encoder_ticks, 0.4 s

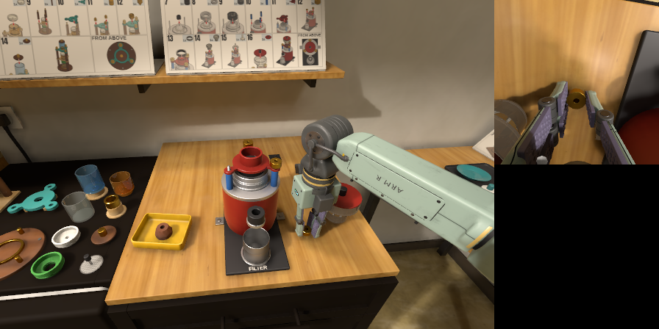R joints 80 101 -78 116 -74 95 24, 624 -152 22, 0 1 -100, -22 98 1, 23. Torso joints 618. Base. Head -1 35. Camera 244 -2 475, 82 -1 -57, -2 -100 0
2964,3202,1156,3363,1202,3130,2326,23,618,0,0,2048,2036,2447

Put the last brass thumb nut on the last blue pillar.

2960,3215,1197,3344,1229,3163,2222,14,619,0,0,2048,2035,2446
